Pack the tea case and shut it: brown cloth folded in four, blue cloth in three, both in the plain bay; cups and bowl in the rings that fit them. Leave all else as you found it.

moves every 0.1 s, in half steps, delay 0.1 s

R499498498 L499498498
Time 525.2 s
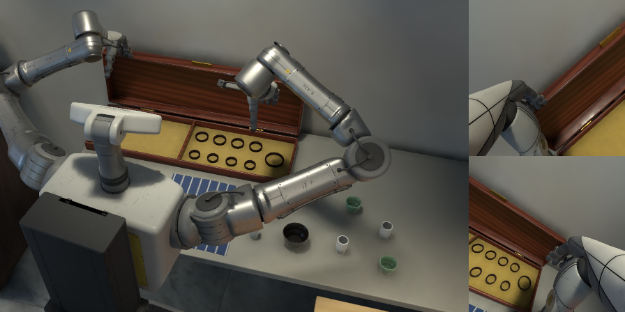C546 R518767550500600500536500593103t509490633i525612635m507613635r489613631e578741480 L407780622500600500464500407104t509510633i525388635m506387635r489387631e323773575

R499494498 L499494498
R499484498e501488502 L499484498e502488501
R499470498e501472502 L499470498e502472501
R499456496e501460502 L499456496e502460501
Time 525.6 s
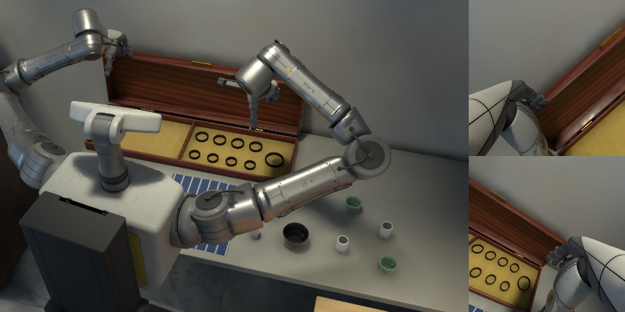C546 R518765550500600500536500593103t509490633i525612635m507613635r489613631e578739480 L407777622500600500464500407104t509510633i525388635m506387635r489387631e324772575

R499448496e499456502 L499446496e506454505
R499450498e499460502 L499448498e506458505
R499460498e499466504 L501458498e505466503
R499464498e501466504 L501462498e503466503
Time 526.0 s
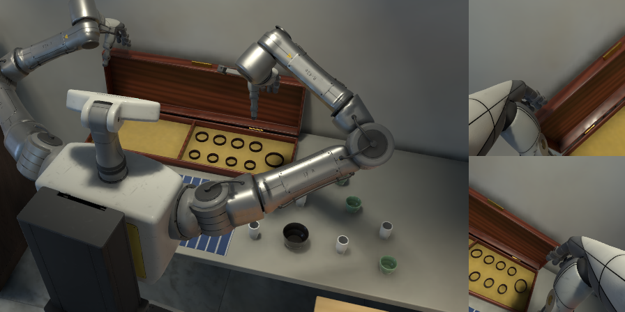C546 R518755550500600500536500593103t509490633i525612635m507613635r489613631e578730480 L407767622500600500464500407104t509510633i525388635m506387635r489387631e324762575

R501460498e501462502 L499460498e502462501
R501458496e501462502 L499458496e502460501
R499456496e501460502 L499456496e502460501
R499456498e499460502 L499454498e503460503
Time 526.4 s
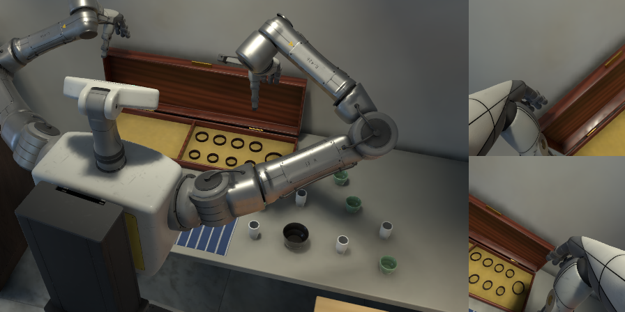C546 R518745550500600500536500593103t509490633i525612635m507613635r489613631e578720480 L407758622500600500464500407104t509510633i525388635m506387635r489387631e324752575

R499462498e501464502 L499462498e502466501
R499462498e501464504 L499462498e502464501
R499460498e501462502 L499460498e502462501
R499466496e501466502 L499466496e502466501
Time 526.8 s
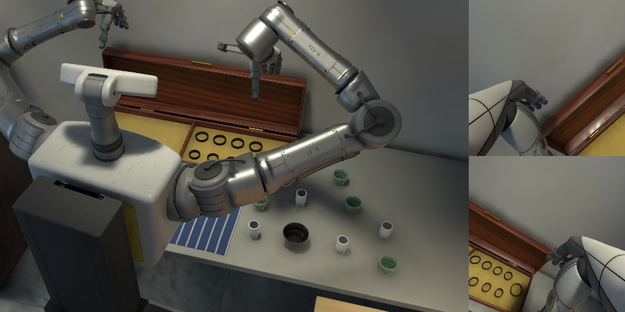C546 R518737550500600500536500593103t509490633i525612635m507613635r489613631e578711480 L407749622500600500464500407104t509510633i525388635m506387635r489387631e324743575

R499480496e502478501 L499480496e500480500
hold
hold
hold
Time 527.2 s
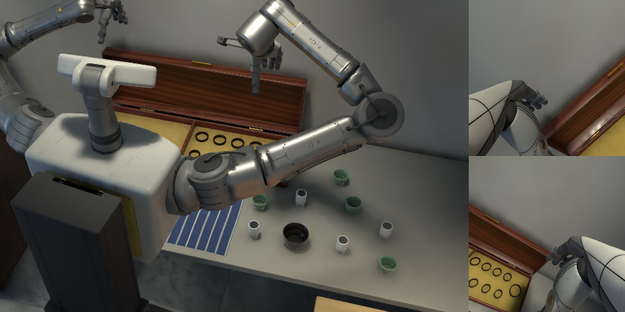C546 R518735550500600500536500593103t509490633i525612635m507613635r489613631e578708480 L407747622500600500464500407104t509510633i525388635m506387635r489387631e323740575

hold
hold
B497501501
B487504505
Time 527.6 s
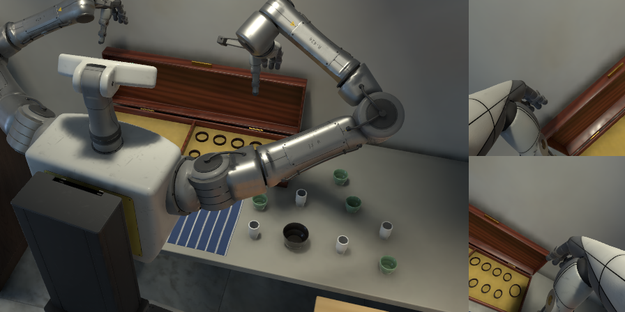C546 R517735550500600500536500593103t509490633i525612635m507613635r489613631e578708480 L407747622500600500464500407104t509510633i525388635m506387635r489387631e323740574

B473508510
L493494490 B460511515
B450514519
B443516522
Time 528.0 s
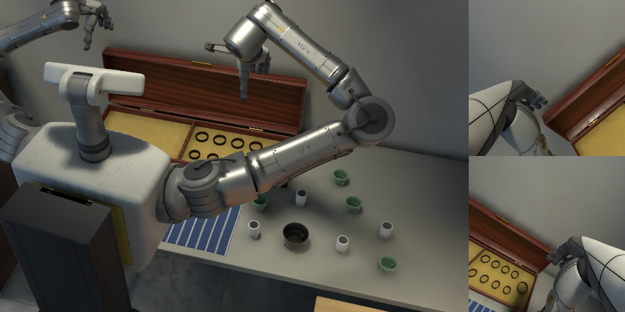C546 R507735543500600500533500594103t509490633i525612635m507613635r489613631e571708475 L394747611500600500468499405104t509510633i525388635m506387635r489387631e314740563

B441516522
B444515521
B451513519
B460511516
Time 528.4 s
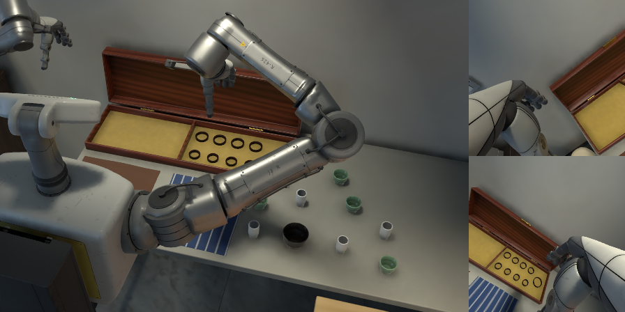C546 R485734526500600500527500596103t509490633i525612635m507613635r489613631e555708464 L368747587500600500474500404104t509510633i525388635m506387635r489387631e292740536

B473508511
B487504505
hold
hold
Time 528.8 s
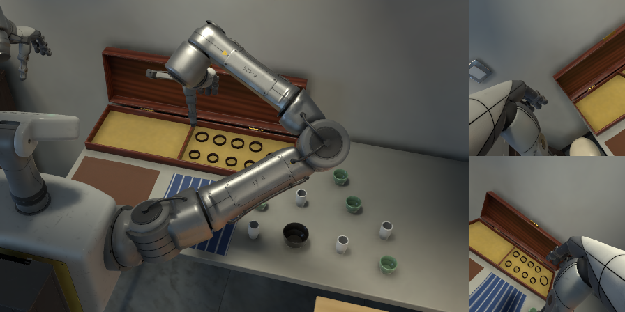C546 R477734520500600500524500597103t509490633i525612635m507613635r489613631e546708458 L359747578500600500476500403104t509510633i525388635m506387635r489387631e283741521

hold
hold
hold
hold
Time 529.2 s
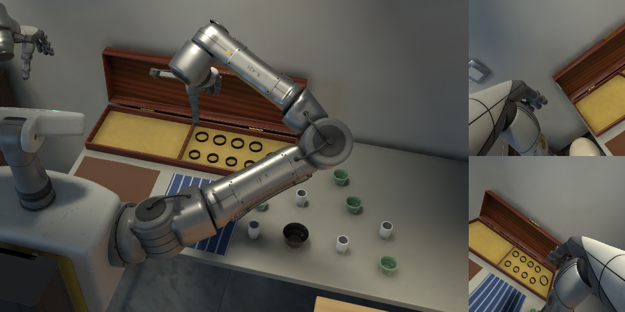C546 R478735521500600500524500597103t509490633i525612635m507613635r489613631e547708458 L360747579500600500476500403104t509510633i525388635m506387635r489387631e282740521

hold
hold
hold
hold
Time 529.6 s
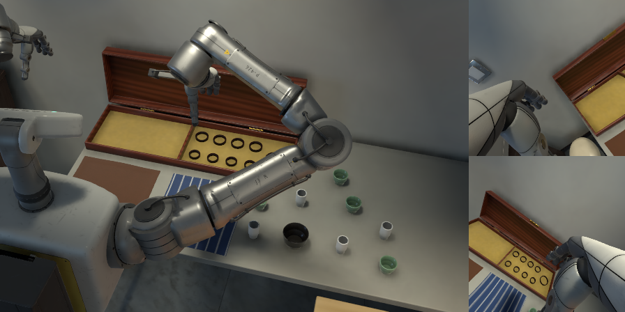C546 R478735521500600500524500597103t509490633i525612635m507613635r489613631e546708458 L359747578500600500476500403104t509510633i525388635m506387635r489387631e282740521

R489512499t500502501i500498501m500497500r500497500 L504506493t500497501i500503501m500503500r500503500
R479528506t501506501i500494501m500494500r500494500 L508518493t501494501i500506501m500506500r500506500
R470542513t501509501i500491501m500491500r500491500 L513530494t501491500i500509500m500509500r500509500
R465552516t502510500i500492499m500489500r500490500 L517538493t502490500i500510500m500511500r500510500
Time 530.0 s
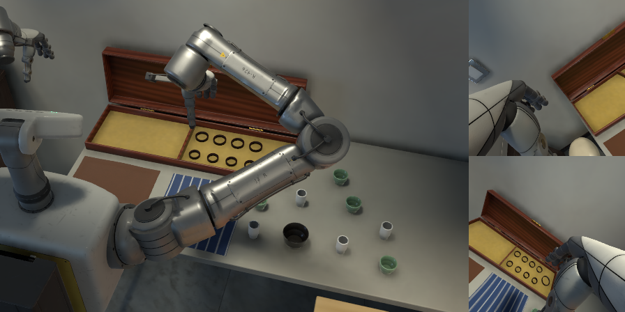C546 R474740522500600500524500597093t510496634i525603637m506607635r489607631e545710463 L361751578500600500476500403094t510504634i525394636m506393635r489393631e283742521

R459560516t502510500i500497498m500489500r500489500 L518544491t502491499i500509499m500511500r500511500
R456564515t502509500m500489500r500489500 L517548487t502490500i500510500m500511500r500511500
R456566513t502509500i500498499m500489500r500489500 L516550483t502490500i500510500m500511500r500511500
R458568512t502510500i500494500m500489500r500489500 L518552482t502489500i500511500m500511500r500511500
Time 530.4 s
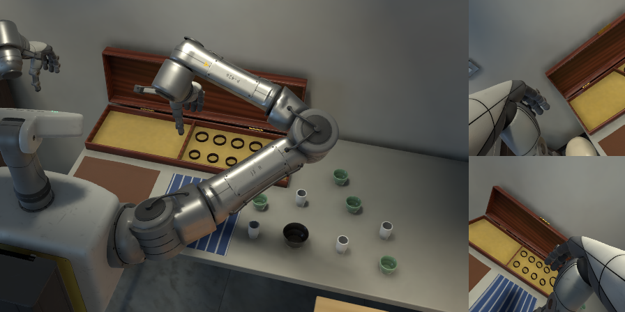C546 R465754526500600500524500597073t511507634i525600635m506593635r489594631e541716474 L365761576500600500476500403069t512492634i525407636m506407635r489406631e283748521

R458568512t501509500i500490500m500495500r500495500 L518552482t500495500i500502500m500501500r500505500
R460568512t500503500i500489500m500495500r500496500 L515554481t501483498i500509499m500504499r500505500
R460568512t500503500i500491500m500498500r500498500 L515556481t500500501i500502500m500502500r500501500
R462568511i500496500 L515556479t500499500i500502500m500501500r500502500
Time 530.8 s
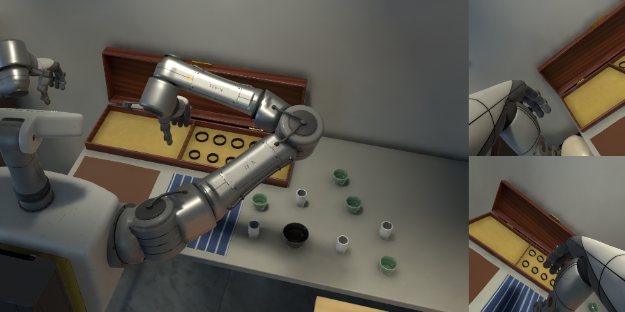C546 R456769530500600499524501597056t513515634i525588636m506586635r489587631e534724484 L368773572500600500476500403049t514479633i525416635m506413635r489413631e283756519

R463568509m500499500 L513556480t499505501i500499501m500502501
R463568509t500508499i500496499m500497499 L512558478
R463568509t500501500i500499500m500499500 L514560477i500501500m500502500
R464568506t500499500 L512560476
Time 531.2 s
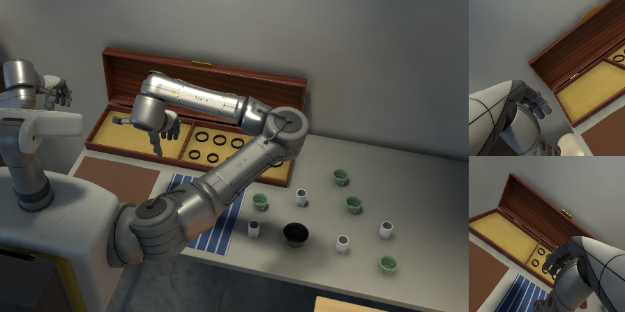C546 R449782532500600500524500597049t513519634i525584635m506584635r489586631e530731490 L370784569500600500476500403053t513484634i525414636m506414636r489414631e284762518

R466570506m500502500 L512562476
R466570506m500501500 L512562476
R468570505 L512562476
R468568505 L510562476
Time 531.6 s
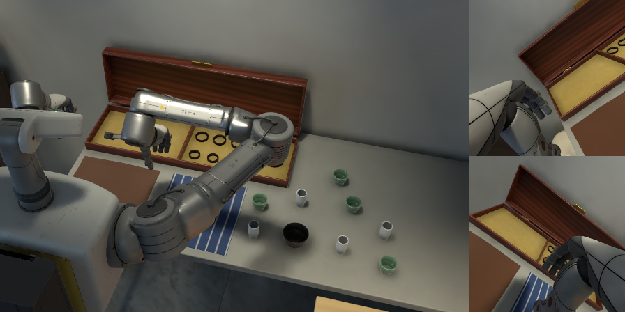C546 R442797534500600499524501597052t513517634i525585636m506585635r489586631e523741496 L373798564500600500476500403053t513484634i525415636m506415635r489414631e284771514

R468570505 L509564474
R470570505 L509566472
R471572502e475556507 L507568469
R473572500e472558504 L505570467
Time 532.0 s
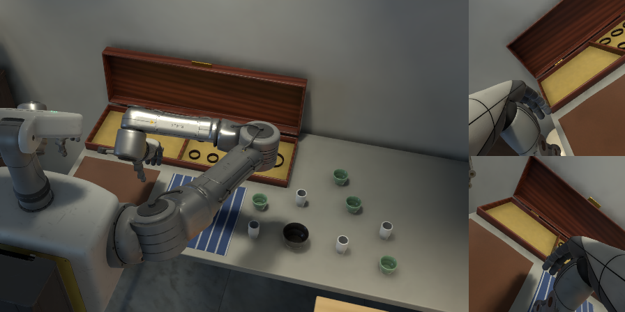C546 R435813536500600499524500597052t513516634i525585636m506585635r489586631e516751500 L374812559500600500476500403053t513484634i525415636m506415635r489414631e285780509

R472572498 L506572465
R474570497 L504572463e498538465
R476562497 L503566466e499534467
R482554495 L502556470e500530471
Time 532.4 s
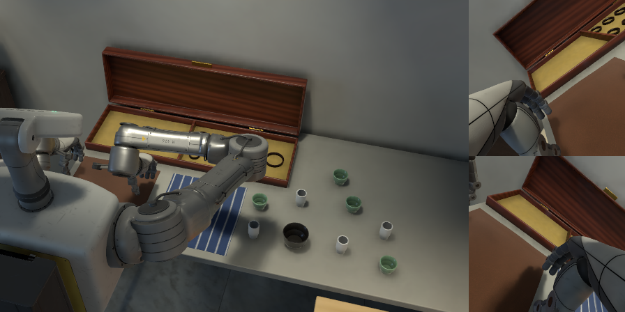C546 R429828536500600499524501597052t513516634i525585636m506585635r489586631e509762501 L375828552500600500476500403053t513484634i525415636m506415635r489414631e285789502

R486540496 L502542477e502524477
R491528498 L501530483e501516483
R497514497 L501516489e500506494
hold
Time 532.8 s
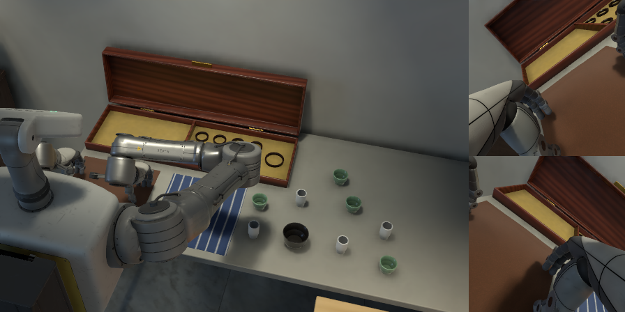C546 R426837535500600500524500597052t513516634i525585636m506585635r489586631e505769501 L375837548500600500476500403053t513484634i525415636m506415635r489414631e285794496

R501498498
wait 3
L501496498
R503496495 L503494497
hold
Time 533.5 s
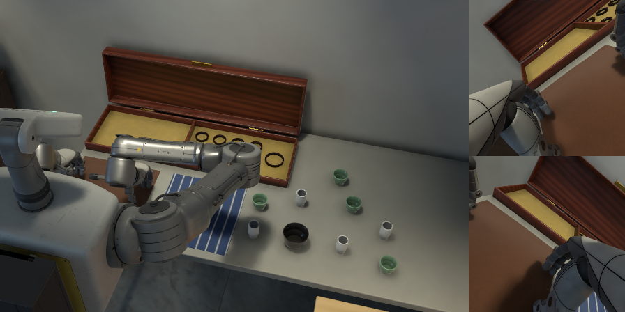C546 R426837535500600500524500597052t513516634i525585636m506585635r489586631e505769501 L375837548500600500476500403053t513484634i525415636m506415635r489414631e284794496

hold
hold
R502504499 L501504498
R502510499 L501510498
R501514498 L501514498
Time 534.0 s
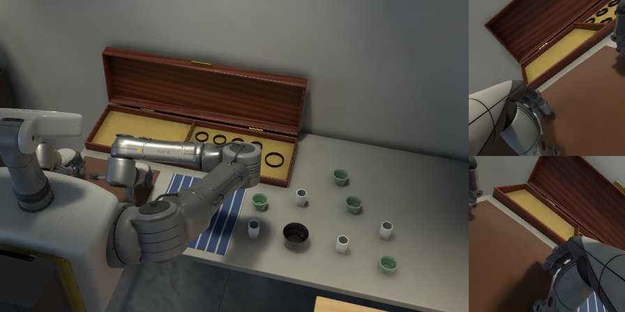C546 R426837535500600500524500597052t513516634i525585636m506585635r489586631e505769501 L375837548500600500476500403053t513484634i525415636m506415635r489414631e285795496

R501516498 L499516498
R499518498 L499518498
R500516500 L501516498
R502512499 L501512498
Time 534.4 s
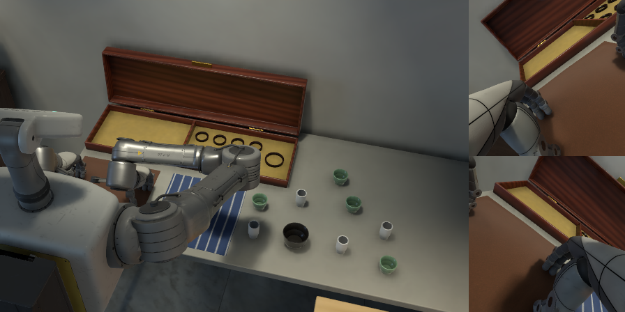C546 R426841535500600500524500597052t513516634i525585636m506585635r489586631e505771500 L375841548500600500476500403053t513484634i525415636m506415635r489414631e285796495

R501508498 L501506498
L501502498
hold
hold
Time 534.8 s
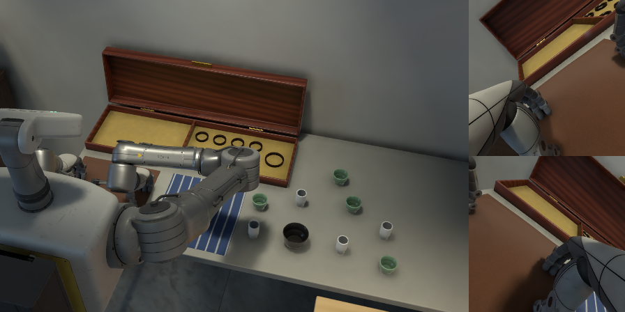C546 R426842535500600500524500597052t513516634i524585635m506585635r489586631e505772500 L375842548500600500476500403053t513484634i525415635m506415635r489414631e285797494

R501504498t501504500i500496500m500497500r500496500 L502504499t501496500i500503500m500503500r500504500
Rt501505500i500495500m500495500r500495500 Lt501495500i500505500m500505500r500505500
R501506498r500495500 Li500505500r500505500
Rt501504500i500495500m500496500r500495500 Lt501495500i500505500m500505500r500505500
Rt501504500i500495500m500496500r500495500 Lt501496500i500505500m500505500r500505500
